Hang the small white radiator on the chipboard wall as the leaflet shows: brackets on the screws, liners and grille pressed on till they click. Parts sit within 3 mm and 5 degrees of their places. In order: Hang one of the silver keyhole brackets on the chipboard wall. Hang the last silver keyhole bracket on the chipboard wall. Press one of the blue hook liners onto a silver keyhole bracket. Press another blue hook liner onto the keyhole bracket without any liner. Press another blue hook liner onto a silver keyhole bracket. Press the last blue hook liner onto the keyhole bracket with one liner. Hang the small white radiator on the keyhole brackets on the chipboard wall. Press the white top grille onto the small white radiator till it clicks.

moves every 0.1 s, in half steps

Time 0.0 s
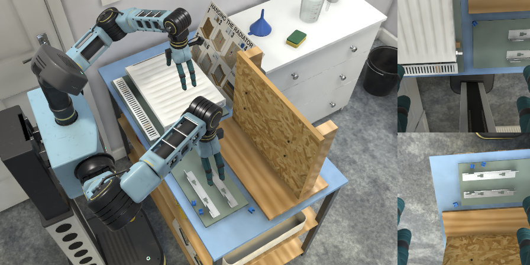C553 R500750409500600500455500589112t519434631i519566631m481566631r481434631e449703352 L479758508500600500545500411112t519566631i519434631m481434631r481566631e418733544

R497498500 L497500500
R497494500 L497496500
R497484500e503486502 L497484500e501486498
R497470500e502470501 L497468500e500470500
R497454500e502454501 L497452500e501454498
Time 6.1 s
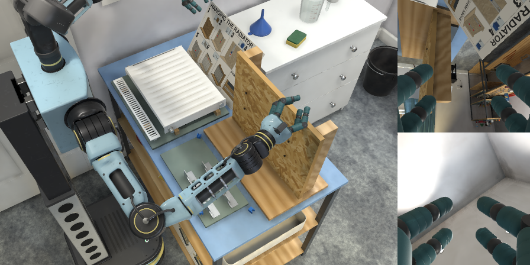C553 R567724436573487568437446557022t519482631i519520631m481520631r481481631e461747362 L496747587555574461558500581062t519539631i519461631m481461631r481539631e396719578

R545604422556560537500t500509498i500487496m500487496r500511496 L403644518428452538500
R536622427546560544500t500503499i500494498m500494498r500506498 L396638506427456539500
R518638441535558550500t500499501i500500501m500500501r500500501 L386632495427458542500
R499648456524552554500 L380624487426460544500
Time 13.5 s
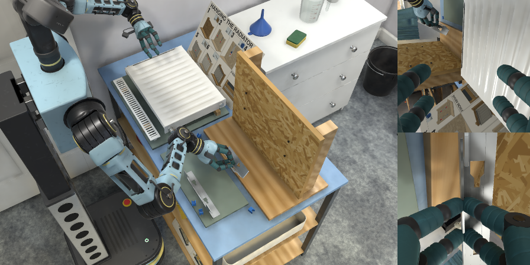C553 R524824457585552491547432556000t518493630i519505631m481506630r481494630e462773390 L446798583552544426475590536064t519540631i519460631m481460631r481540631e362740582

R560468484473472428500
R561468482470466435500
R563468481467462438500
R566466481462456444500
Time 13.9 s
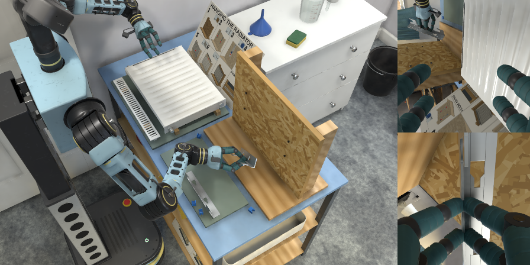C553 R535818455599515504508432573000t518493629i519505631m481506630r481494630e464772388 L446798583552544426475590536064t519540631i519460631m481460631r481540631e362740582

R567466479458454449500
R567466479454452456500
R568464478448452462500i500466473m500466473r500533475
R568464478444452469500
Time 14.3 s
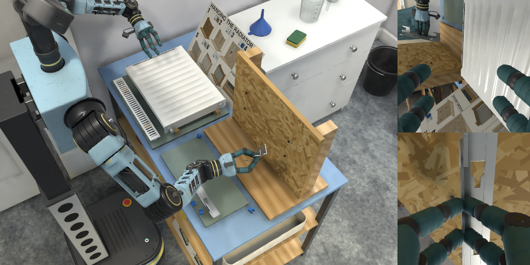C553 R546811453595494530471457585000t518493629i519505631m481506630r481494630e468766384 L446798583552544426475590536064t519540631i519460631m481460631r481540631e362740582

R568462478440454474500
R568462478438454477500
R563462478439458481500
R544472483455472487500
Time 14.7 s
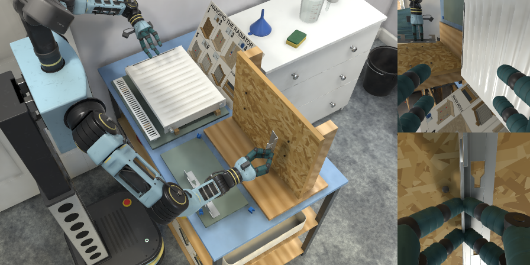C553 R557805450583497555445493583000t518493629i519505631m481506630r481494630e473756379 L446798583551544426475590536064t519540631i519460631m481460631r481540631e362740582

R523484489476486494500
hold
hold
hold
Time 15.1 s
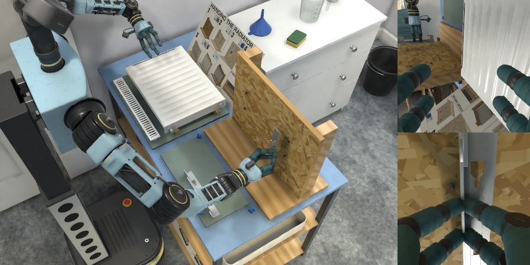C553 R559804449581500558442499581000t518493629i519505631m481506630r481494630e474753378 L446798583551544426475590536064t519540631i519460631m481460631r481540631e362740582

R510490495
R522482490
R532474488
R532474488t500522487i500466472m500466472e513484506
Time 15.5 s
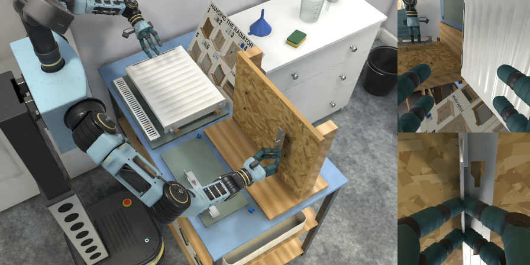C553 R563802448581500558442499581000t518493629i519505631m481506630r481494630e474752378 L446798583551544426475590536064t519540631i519460631m481460631r481540631e362740582

R533474490500498500500
R532474491
R528482496
R521490503
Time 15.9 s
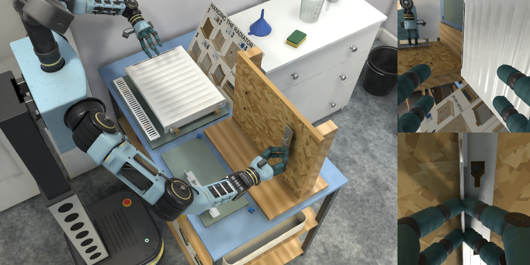C553 R568798447581500559441499581000t518493629i519505631m481506630r481494630e476749379 L446798583551544426475590536064t519540631i519460631m481460631r481540631e362740582

R517496508
R515498508
R509506505
R503516503
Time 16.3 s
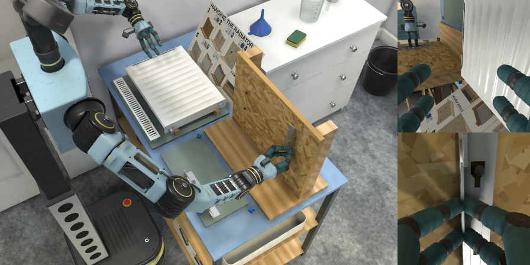C553 R571799448581500559441499581000t518493629i519505630m481506630r481494630e477750381 L446798583551544426475590536064t519540631i519460631m481460631r481540631e362740582

R500522500
R500522500
R500516500
R500508500
